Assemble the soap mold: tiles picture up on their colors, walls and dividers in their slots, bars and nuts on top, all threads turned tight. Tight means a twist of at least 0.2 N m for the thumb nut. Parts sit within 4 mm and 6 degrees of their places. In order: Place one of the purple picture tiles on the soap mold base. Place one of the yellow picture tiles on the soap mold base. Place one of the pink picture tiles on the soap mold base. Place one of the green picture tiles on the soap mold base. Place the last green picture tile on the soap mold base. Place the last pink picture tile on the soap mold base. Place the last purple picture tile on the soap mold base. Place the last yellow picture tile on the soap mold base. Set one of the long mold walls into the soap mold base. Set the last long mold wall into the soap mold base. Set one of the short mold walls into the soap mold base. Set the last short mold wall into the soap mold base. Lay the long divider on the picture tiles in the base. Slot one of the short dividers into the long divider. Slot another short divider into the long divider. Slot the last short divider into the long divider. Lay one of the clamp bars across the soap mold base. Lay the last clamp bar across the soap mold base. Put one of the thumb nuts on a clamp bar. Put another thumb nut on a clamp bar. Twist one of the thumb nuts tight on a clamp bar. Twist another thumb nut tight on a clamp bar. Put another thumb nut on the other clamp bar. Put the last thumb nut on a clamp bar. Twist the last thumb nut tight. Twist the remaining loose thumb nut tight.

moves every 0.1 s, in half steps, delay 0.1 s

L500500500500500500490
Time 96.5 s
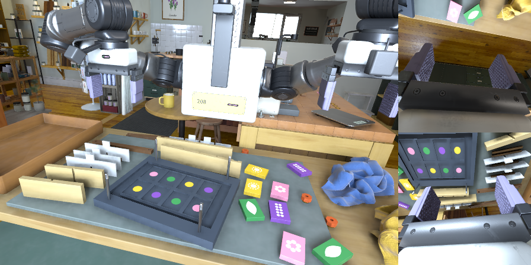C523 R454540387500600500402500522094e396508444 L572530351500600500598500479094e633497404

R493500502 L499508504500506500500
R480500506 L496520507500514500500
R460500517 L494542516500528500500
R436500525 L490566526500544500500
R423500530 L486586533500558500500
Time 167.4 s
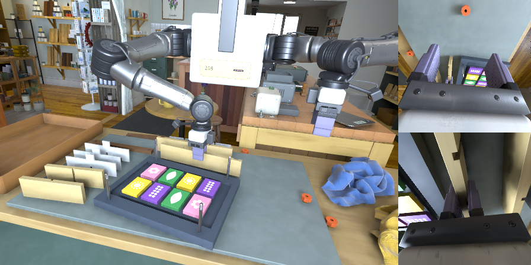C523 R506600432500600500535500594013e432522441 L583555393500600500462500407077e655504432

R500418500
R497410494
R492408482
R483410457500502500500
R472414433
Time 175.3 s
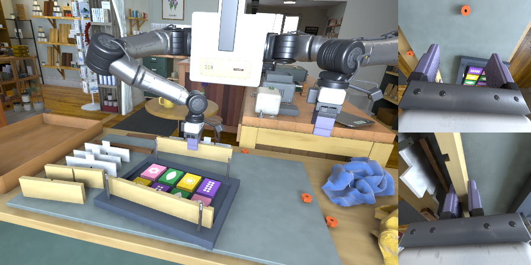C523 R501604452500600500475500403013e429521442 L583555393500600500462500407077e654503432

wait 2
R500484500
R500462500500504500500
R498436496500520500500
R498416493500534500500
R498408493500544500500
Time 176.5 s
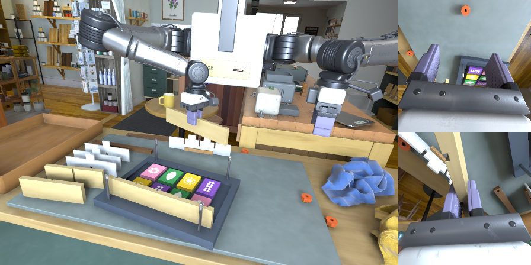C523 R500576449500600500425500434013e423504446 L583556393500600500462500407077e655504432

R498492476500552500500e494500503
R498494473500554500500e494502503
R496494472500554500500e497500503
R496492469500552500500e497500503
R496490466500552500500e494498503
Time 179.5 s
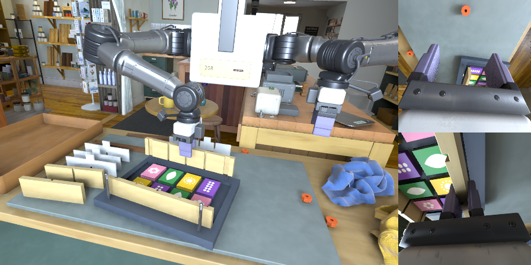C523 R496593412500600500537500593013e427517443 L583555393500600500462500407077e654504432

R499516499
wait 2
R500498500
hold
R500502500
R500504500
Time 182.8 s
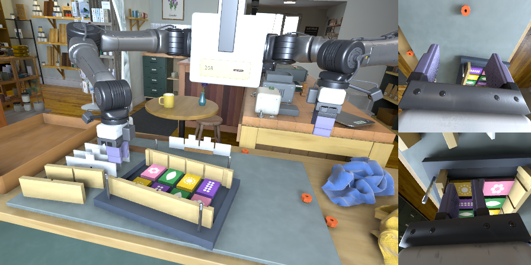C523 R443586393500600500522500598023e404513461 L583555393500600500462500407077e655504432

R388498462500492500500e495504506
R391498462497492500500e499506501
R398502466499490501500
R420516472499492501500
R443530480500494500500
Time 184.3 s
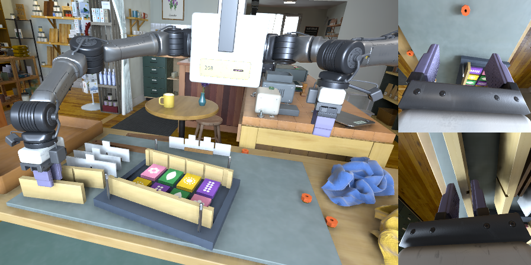C523 R407601382500600500512500599023e409525458 L583555393500600500462500407077e655504432

R499524499
R499510499
R500504500
hold
hold
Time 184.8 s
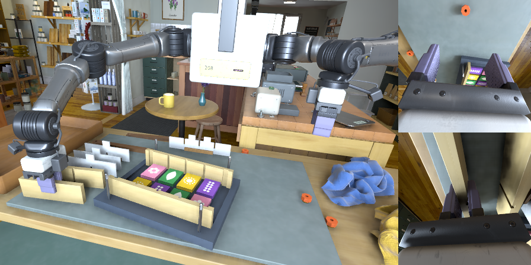C523 R407604382500600500512500599014e410527457 L583555393500600500462500407077e654504432

hold
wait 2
R500482500
R500460500
R499436499
R503418500500498500500
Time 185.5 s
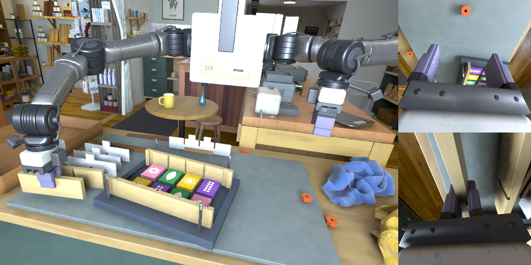C523 R407596382500600500512500599013e408522459 L583555393500600500462500407077e655504432

R520408499500492500500
R542408498500484500500
R571420497500474500500 L500500500
R595434498501466501500e512456487
R610460496503462500500e525466476
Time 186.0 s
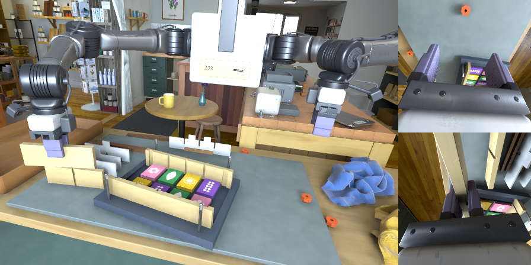C523 R422574381499600500493500600013e406509459 L583556393500600500462500407077e654504432

R616482496501462499500
R617496497500462500500
R617498497500462500500
R619498495500462497500
R619498495500462497500
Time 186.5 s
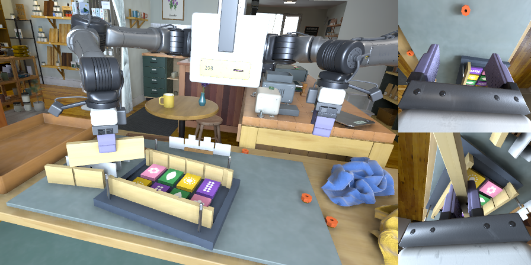C523 R454571380500600500457500590013e416507450 L583555393500600500462500407077e654504432

R617498497500462500500
R617498497500462500500
R617498497500462500500e568498459
R616498498500462500500e575494460
R617498497500462500500
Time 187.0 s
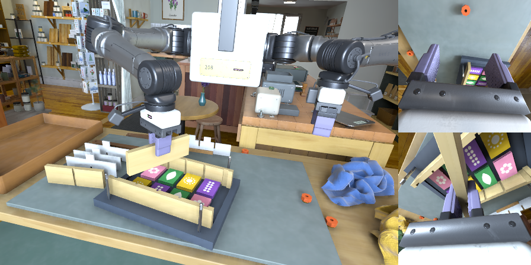C523 R487571379500600500427500569013e434507439 L583555393500600500462500407077e654504432

R615500497501462499500
R610500496500464497500
R599516496499466499500
R575538499500472500500
R550556500500480500500
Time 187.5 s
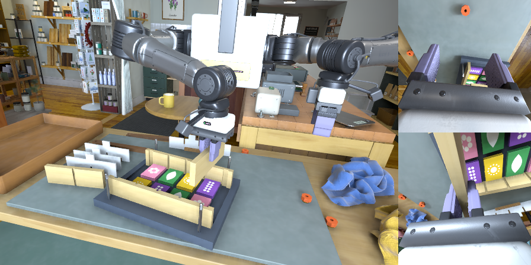C523 R515575379500600500409500542013e455511432 L583555393500600500462500407077e654504432

R523552499
R506536500
R499518499500500500500
hold
hold
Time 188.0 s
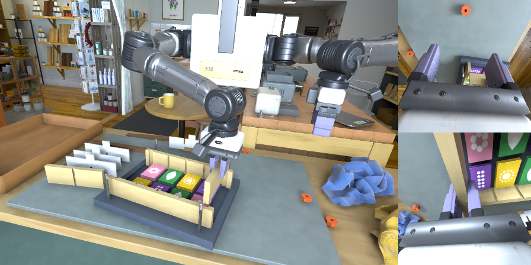C523 R518583378500600500407500538013e459517431 L583555393500600500462500407077e654504432

hold
R500502500
R499506499
R497510500
R499510501
R500510500
R501510499
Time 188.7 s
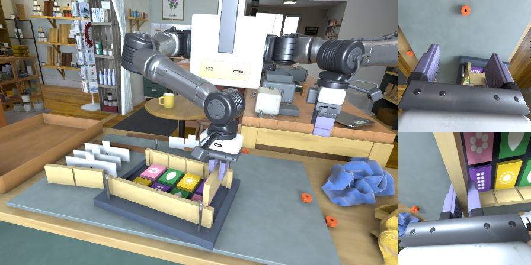C523 R517585379500600500407500538013e459518431 L583555393500600500462500407077e654504432

R500510500
R500510500
R500510500
R500510500
R500510500
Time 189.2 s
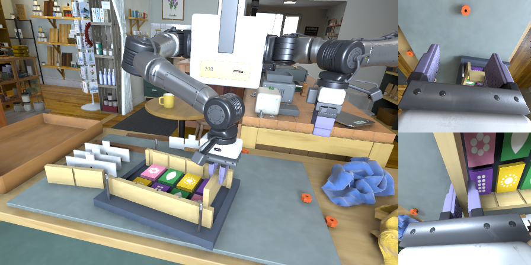C523 R517588378500600500407500538013e459520431 L583555393500600500462500407077e654504432

R500510500
R500510500
R500512500
R500510500
R500510500
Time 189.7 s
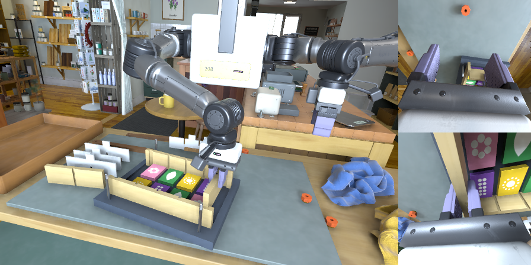C523 R517592378500600500407500538013e460522431 L583555393500600500462500407077e654504432

R500510500
R500510500
R500510500
R500510500
R500510500
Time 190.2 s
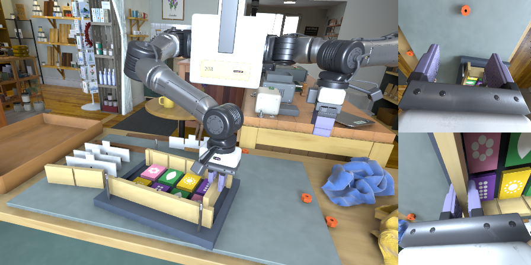C523 R517594379500600500407500538013e460524431 L583555393500600500462500407077e654504432

R500510500
R500510500
R500510500
R500510500
R500510500
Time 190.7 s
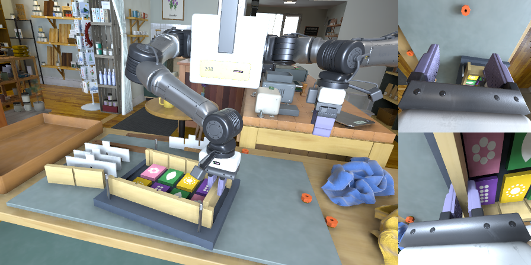C523 R517597379500600500407500538013e461526432 L583555393500600500462500407077e654504432

R500510500
R500510500500500500510
hold
hold
hold
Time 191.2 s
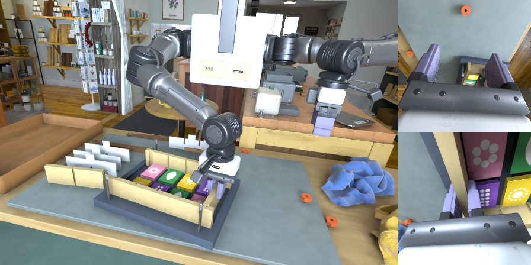C523 R517600379500600500407500538016e462527432 L583555393500600500462500407077e654504432

hold
hold
hold
hold
R500484500
R499464499
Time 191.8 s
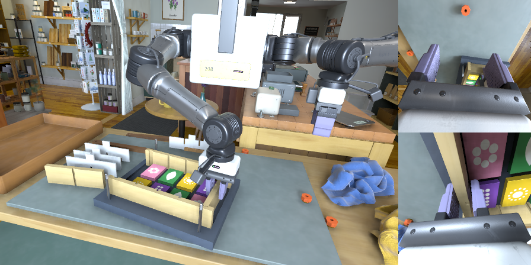C523 R518598379500600500407500538023e461526432 L583556393500600500462500407077e654504432

R499446499
R494440500500502500500
R475460504500508500500
R452484510500516500500
R421496517500528500500
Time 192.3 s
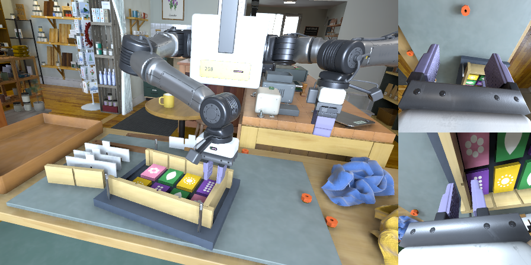C523 R512587380500600500410500544023e454519432 L583555393500600500462500407077e655504432

R397498520500536500500
R385498521500540500500
R383500523500542500500
R383500523500542500500e411482543
R381500523501542501500 Le500500500
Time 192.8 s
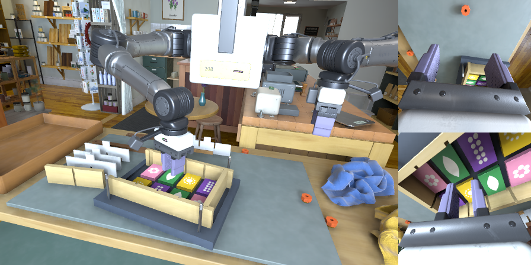C523 R482587385500600499433501574023e428515442 L583556393500600500462500407077e655505432

R381498523503542500500
R385498521500542500500
R382502524500542500500
R382498524500542500500
R382498522500542500500
